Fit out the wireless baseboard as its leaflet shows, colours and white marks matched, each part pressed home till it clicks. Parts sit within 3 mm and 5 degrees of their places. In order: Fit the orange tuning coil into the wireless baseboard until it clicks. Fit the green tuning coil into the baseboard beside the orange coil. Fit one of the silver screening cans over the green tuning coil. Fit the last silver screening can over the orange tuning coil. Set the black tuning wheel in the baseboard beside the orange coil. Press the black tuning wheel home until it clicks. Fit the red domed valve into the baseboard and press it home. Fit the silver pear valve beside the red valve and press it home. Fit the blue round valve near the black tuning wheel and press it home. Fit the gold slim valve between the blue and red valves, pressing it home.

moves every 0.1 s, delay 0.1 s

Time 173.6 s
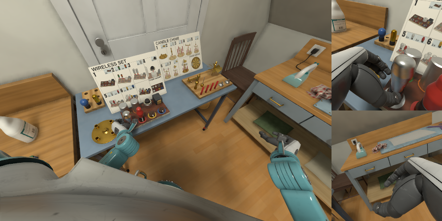C554 R612613301502555584600500497025t515519624i515575626m506544574e595602191 L446635327514567573598501480043t515483624i521424625m504424626e421609229

L466485489501506501500
L453489496501510501500e442466487
L445491500501512501500i500499500e434454491
L443493504501513501500e437446494
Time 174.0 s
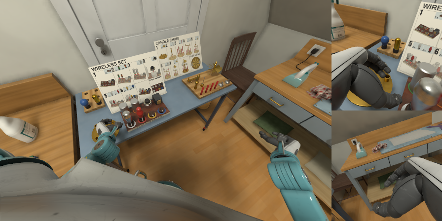C554 R612613301502555584600500497025t515519624i515575626m506544574e595602191 L429630324523566572594503467051t515486624i521420625m504420626e400595223

L442494507501513501500e447443496
L443495511501512501500e464452495
L443496514501511501500e481467492
L443497516501510501500e488477496
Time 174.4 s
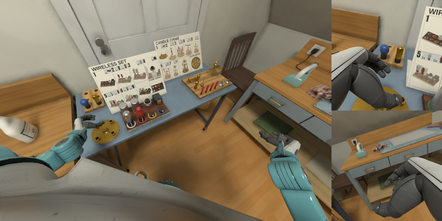C554 R612613301502555584600500497025t515519624i515575626m506544574e595602191 L406628328535566567587504450051t515486624i521420625m504420626e383576221

L443497518501509501500
L445498521501509500500
L446499522501509500500
L446499523501508501500
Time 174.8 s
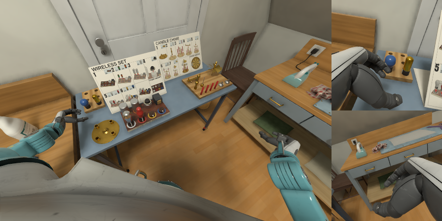C554 R612613301502555584600500497025t515519624i515575626m506544574e595602191 L383627336544565562579505439051t515486624i521420625m504420626e377567226

L446500524501508501500
L448500525501508500500
L449501524501508500500
L455500520501507501500
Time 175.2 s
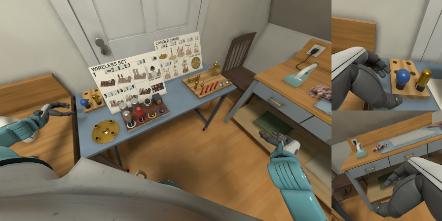C554 R612613301502555584600500497025t515519624i515575626m506544574e595602191 L361627346552564557571506429051t515486624i521420625m504420626e373564242

L464500516501505501500
L477500510
L489500504
L497501500499500501500
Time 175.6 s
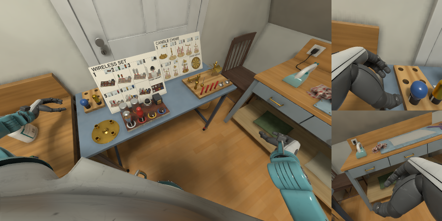C554 R612613301502555584600500497025t515519624i515575626m506544574e595602191 L351627351554564555567507426051t515486624i521420625m504420626e374565253

hold
hold
hold
L500500500
L505505504
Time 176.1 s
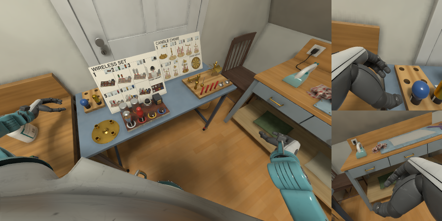C554 R612613301502555584600500497025t515519624i515575626m506544574e595602191 L351627351554565554567507426051t515486624i521420625m504420626e374565253

L513514511
L520522517
L523525520
L524525520
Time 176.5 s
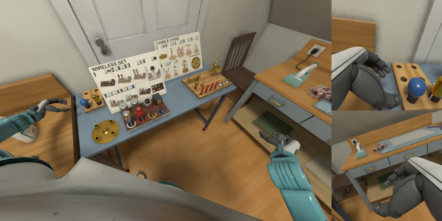C554 R612613301502555584600500497025t515519624i515575626m506544574e595602191 L356633356554564554567507426051t515486624i521420625m504420626e377572258

L521522518
L517519515500499499500
L515517514
L513515513500500500500
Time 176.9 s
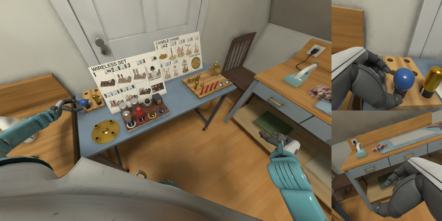C554 R612613301502555584600500497025t515519624i515575626m506544574e595602191 L364642363554564555567506426051t515486624i521420625m504420626e383579264

L512513512
L509509508
hold
L501501501
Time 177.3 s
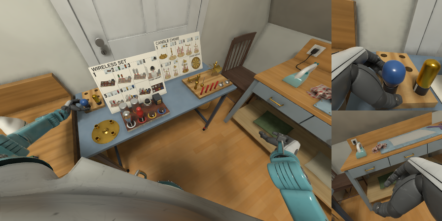C554 R612613301502555584600500497025t515519624i515575626m506544574e595602191 L369647367554564555567507426051t515486624i521420625m504420626e387582268

hold
hold
Lt500497500i500503500m500503500
Lt500491500i500508500m500509500
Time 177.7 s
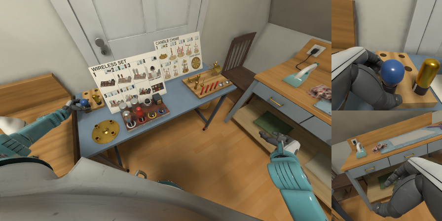C554 R612613301502555584600500497025t515519624i515575626m506544574e595602191 L369647367554564555567507426050t515486624i521420625m504421626e387582269

Lt500488500i500512500m500512500
Lt500489500i500512500m500513500
Lt500489500i500512500m500511500
Lt500497500i500505500m500501500
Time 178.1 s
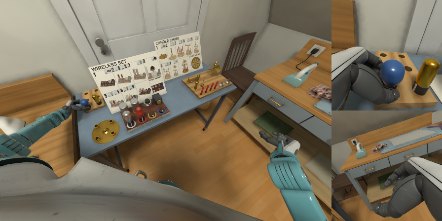C554 R612613301502555584600500497025t515519624i515575626m506544574e595602191 L369647367554564555567507426027t515475625i521433626m504433626e387582269

Lt500496498i500502499m500502498
Lt501487496i499506497m500505497
Lt502479494i499512496m500508497
Lt502478493i499513496m500508497
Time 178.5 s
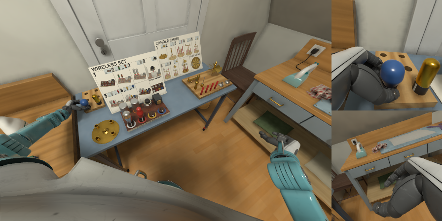C554 R612613301502555584600500497025t515519624i515575626m506544574e595602191 L369647367554564555567507426025t515474624i521434625m504434625e387582269

Li500513496m500509497
hold
hold
hold
hold
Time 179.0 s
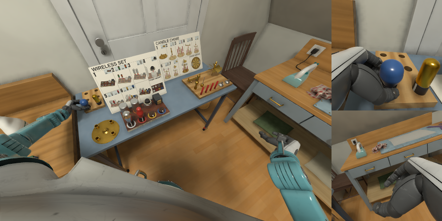C554 R612613301502555584600500497025t515519624i515575626m506544574e595602191 L369647367554564555567507426024t516474624i521435625m504434625e387582269

hold
L498494499
L498488499
L498482499
L499478499
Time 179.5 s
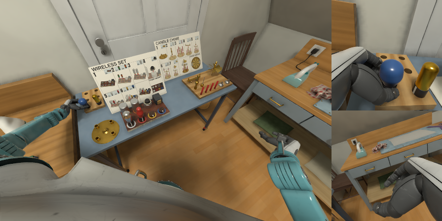C554 R612613301502555584600500497025t515519624i515575626m506544574e595602191 L368643367554564555567507426024t515474624i521435625m504434625e384579266

L501474495500496500500
L505472490500492500500
L510472484500487500500
L513471481500484500500
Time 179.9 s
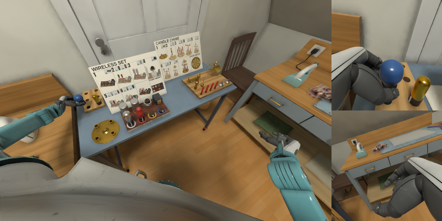C554 R612613301502555584600500497025t515519624i515575626m506544574e595602191 L370632363547564560575507434024t516474624i521435625m504434625e376571255

L515471478500482500500e491487467
L515471478501481500500e495491471
L515472478501481500500e499497475
L514472479500482500500e504507478
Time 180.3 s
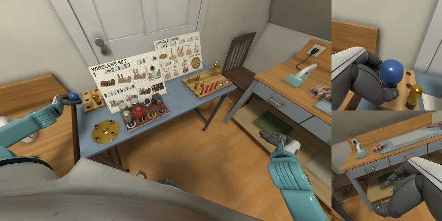C554 R612613301502555584600500497025t515519624i515575626m506544574e595602191 L376619355529564571590507457024t516474624i521435625m504434625e374566243

L514473479500482500500e508515481
L514475480500483500500t500479494m501509497
L512479484500486500500
L509485489500490500500
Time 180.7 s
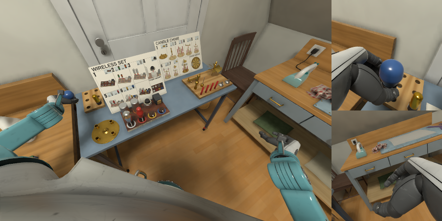C554 R612613301502555584600500497025t515519624i515575626m506544574e595602191 L380609346511564576598507480025t515474624i522435625m504433625e377571237

L505492495500494500500
hold
hold
hold
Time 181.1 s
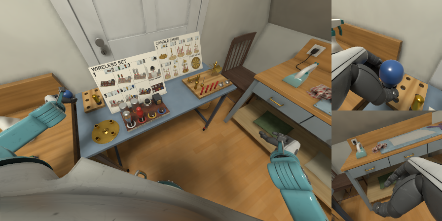C554 R612613301502555584600500497025t515519624i515575626m506544574e595602191 L381607345507564576599507485025t514474624i522435625m504433625e377572237

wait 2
Lt503479494i499513496 B502497501
B507492503
B512485505
B516479507
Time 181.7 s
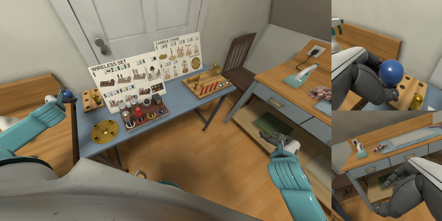C554 R612613301502555584600500497025t515519624i515575626m506544574e596602191 L382607345507564576599507485025t515474624i521435625m504434625e378572237

B520473509
B525468511
B529463513
B532459514
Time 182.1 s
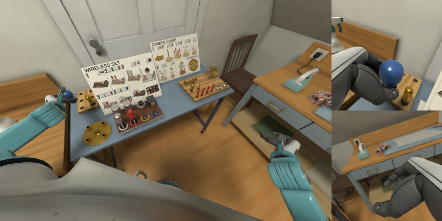C554 R612613301502555584600500497025t515519624i515575626m506544574e596602191 L382607345507564576599507485025t515474624i521435625m504434625e377572237

B534455515
B537452516
L500500500 B540449518
B542447518
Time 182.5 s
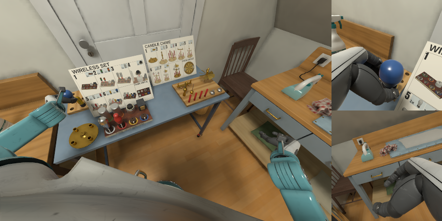C554 R612613301502555584600500497025t515519624i515575626m506544574e595602191 L381607345507564576599507485025t515474624i521435625m504434625e377572237

B542446519
B543445519
B543445519
B543445519
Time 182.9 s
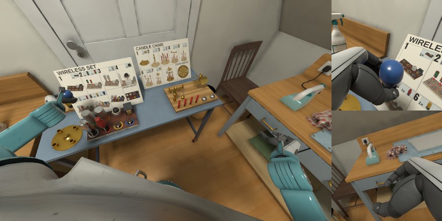C554 R612613301502555584600500497025t515519624i515575626m506544574e595602191 L381607345507564576599507485025t515474624i521435625m504434625e377572237

B542446518
B540448517
B538451517
B536454516
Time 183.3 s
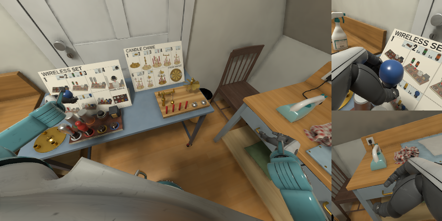C554 R612613301502555584600500497025t515519624i515575626m506544574e595602191 L381607345507564576599507485025t515474624i521435625m504434625e377572237

B533458515
B529462513
B525467511
B522472510
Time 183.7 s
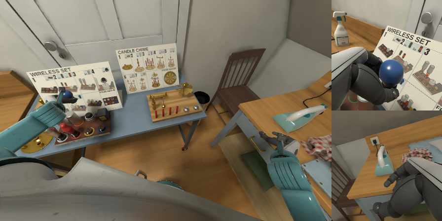C554 R612613301502555584600500497025t515519624i515575626m506544574e595602191 L381607345507564576599507485025t515474624i521435625m504434625e377572237

B518477508
B513483506
B508489504
B504495502
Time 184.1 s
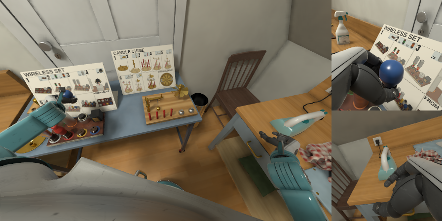C554 R612613301502555584600500497025t515519624i515575626m506544574e595602191 L381607345507564576599507485025t515474624i521435625m504434625e377572237

hold
hold
hold
hold
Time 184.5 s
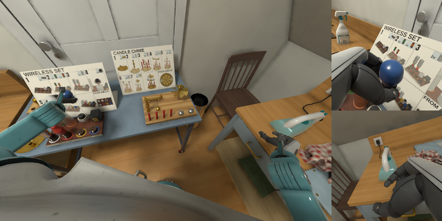C554 R612613301502555584600500497025t515519624i515575626m506544574e595602191 L381607345507564576599507485025t515474624i521435625m504434625e377572237

hold
hold
L504492495500496500500
L509485489500491500500
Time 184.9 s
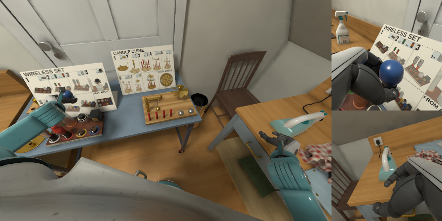C554 R612613301502555584600500497025t515519624i515575626m506544574e595602191 L382606344505564576599507487025t515474624i521435625m504434625e377573237

L514483484500486500500
L515486481499483500500e503508516
L516490480499482501500
L516496480500482501500e511519521
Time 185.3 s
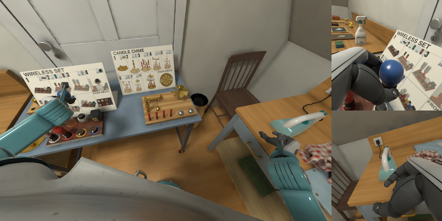C554 R612613301502555584600500497025t515519624i515575626m506544574e595602191 L387600337488565575599508509025t515474624i521435625m504434625e379577242

L516503480500481501500e520531518
L517512480500481500500e528538514
L516526481500483500500e537543503
L514540484499485500500e546546491
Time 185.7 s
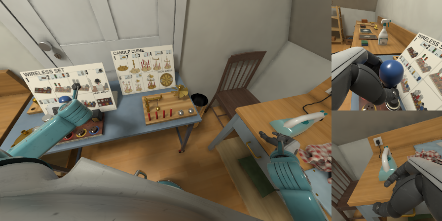C554 R612613301502555584600500497025t515519624i515575626m506544574e595602191 L393605328469564570593508535025t515474624i521435625m504434625e390591247

L511547488499489500500e550542482
L509547491500492500500e548533478
L506540493500495500500e540523481
L504529495500496500500e530514487
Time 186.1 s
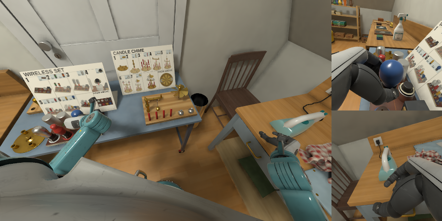C554 R612613301502555584600500497025t515519624i515575626m506544574e595602191 L396624324460565565588508546025t515474624i521435625m504434625e409605240

L502516497e516507493
Le506502497
hold
Lt503478494
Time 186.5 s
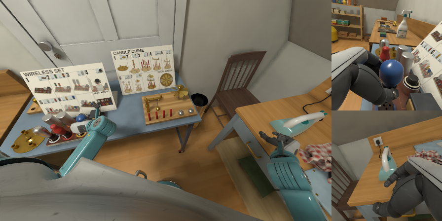C554 R612613301502555584600500497025t515519624i515575626m506544574e595602191 L397628323458565564587508548025t515474624i521435625m504434625e414607238

hold
L499505501
L498515502499501500500e511505497
L498523503498501501500e519508494
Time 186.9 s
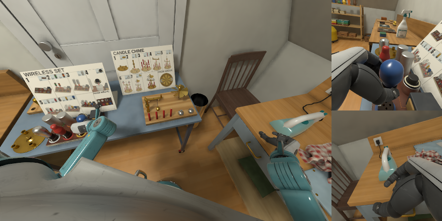C554 R612613301502555584600500497025t515519624i515575626m506544574e595602191 L396630324459565564588509548024t516474624i521435625m504434625e415608237

L499524501e521507494
L500519500e516505495
L500513500
L500509500
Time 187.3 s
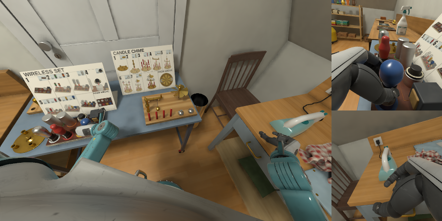C554 R612613301502555584600500497025t515519624i515575626m506544574e595602191 L396639324458565563588510547024t516474624i521435625m504434625e422610236

L501507500
L501506500
hold
hold
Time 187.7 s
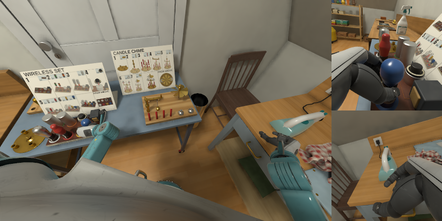C554 R612613301502555584600500497025t515519624i515575626m506544574e595602191 L395639324458565564588510547024t517473624i522434625m504434625e422610236

L501499500t499480494
L501493500
L500486500
L500480500
L500478500
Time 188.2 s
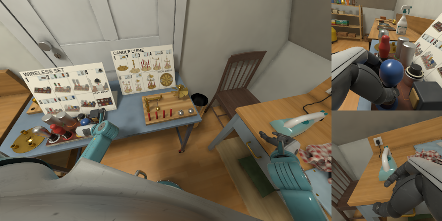C554 R612613301502555584600500497025t515519624i515575626m506544574e595602191 L396636324459565563588510547024t516474624i521434625m504434625e422610235

L499479501e495498503
L499487500e495498503
L500495500
hold
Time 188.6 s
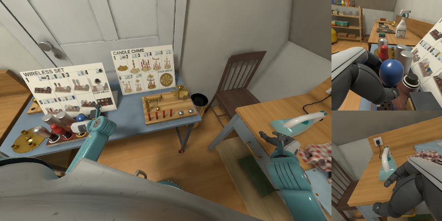C554 R612613301502555584600500497025t515519624i515575626m506544574e595602191 L396629324459565563588510547024t516474624i521435625m504434625e420610236

hold
L500510500
L501520500
L501523499
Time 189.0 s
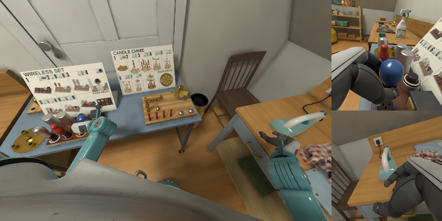C554 R612613301502555584600500497025t515519624i515575626m506544574e595602191 L396633324458565563588510547024t516474624i521435625m504434625e421610236

L501520499
L500514500
L500509500
L500507500
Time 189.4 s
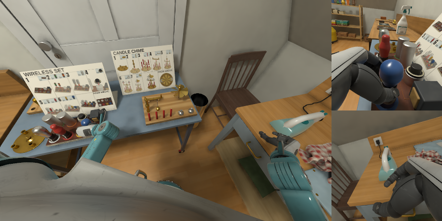C554 R612613301502555584600500497025t515519624i515575626m506544574e595602191 L396639324458565563588510547024t516474624i521435625m504434625e423610235

L500507500
hold
hold
L500502500499500499500
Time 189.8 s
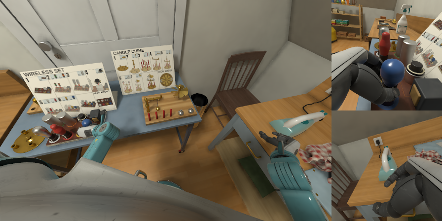C554 R612613301502555584600500497025t515519624i515575626m506544574e595602191 L396640324458565564588510547024t516474624i521434625m504434625e423611236

hold
hold
L500504500t499479493
L500506500e497499500
L500508500500501500500
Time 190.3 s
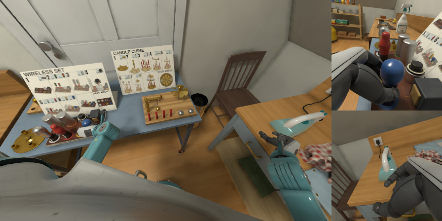C554 R612613301502555584600500497025t515519624i515575626m506544574e595602191 L396641324459566563588510547024t516474624i521434625m504434625e423611236

L499508500
hold
hold
hold
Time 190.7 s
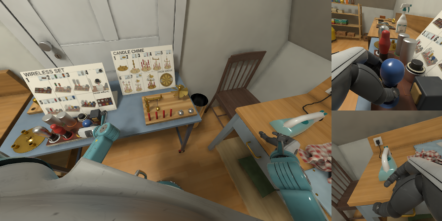C554 R612613301502555584600500497025t515519624i515575626m506544574e595602191 L396642324459565564588510546024t516473624i521434625m504434625e422610236

L500503500t499489498i499507498m500504499
L500501500499499500500t499500500i500501500m500501500
L500500500t500501500i500499500m500499500
Lt500501500i500498500m500498500
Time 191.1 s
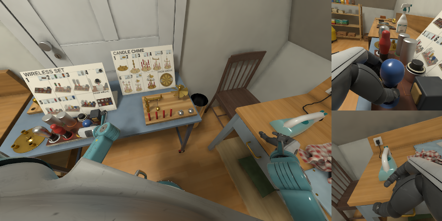C554 R612613301502555584600500497025t515519624i515575626m506544574e595602191 L396642324459566563588510547027t516475624i522433625m504433626e423610236

L500499500t500501500i500498500m500498500
L499498500500499499500t500502500i500497500m500497500
L499495500502497497500t499505500i500495500m500495500
L500492500503495496500t499504500
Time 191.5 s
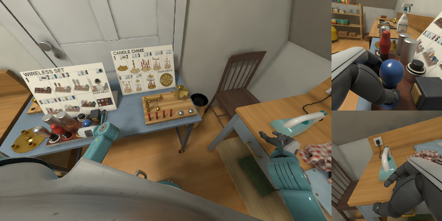C554 R612613301502555584600500497025t515519624i515575626m506544574e595602191 L396641324459566563587508549033t516478624i522430625m504429626e423611236

L501494500t499502500
hold
L499500500500500499500
Lt500496500i500503500m500503500
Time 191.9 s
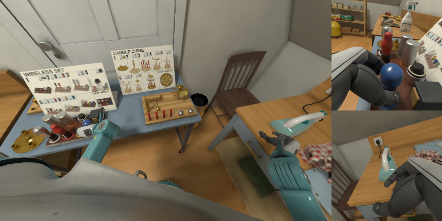C554 R612613301502555584600500497025t515519624i515575626m506544574e595602191 L396639324459566563586505551038t515480624i521427625m504427626e424611236

L500500500t500491500i500508500m500509500
Lt500488500i500512500m500512500
Lt500493499i499504499m500503499
Lt501484495i499508497m500503497
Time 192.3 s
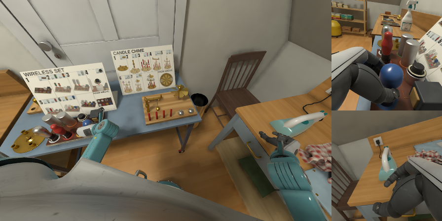C554 R612613301502555584600500497025t515519624i515575626m506544574e595602191 L396639324459566563586504551026t515475625i521434626m504433626e424611236

Lt502473490i499514494m500506496
Li499516495m500508497
Lt502474491i499517495m500510497
hold
